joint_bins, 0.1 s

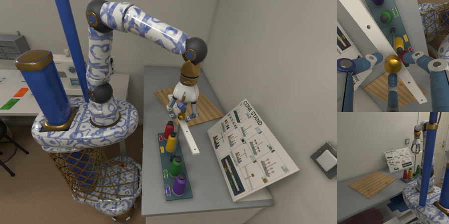R joints 36 8 6 94 0 77 -158, 412 -208 1180, 0 1 -100, -61 79 0, 40, tips 0 -28 146, 24 14 147, -24 14 146. Torso joints 577. Base. Camera 274 -671 1603, 13 74 -66, 99 -10 9

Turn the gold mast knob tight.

128 128 128 128 128 128 126 71 128 128 128 128 128 128 128 128 128 128 128 128 128
